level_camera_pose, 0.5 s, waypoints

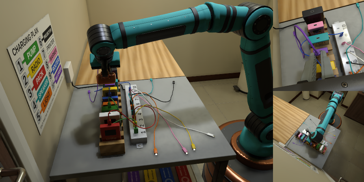R -140 404 809, -6 82 57, 99 0 10, 11. Base. Camera 1399, -2 53 85, 100 4 0
R465601452494582557599500510011 B500500500

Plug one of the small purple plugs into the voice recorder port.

R465609453494581558599500511000
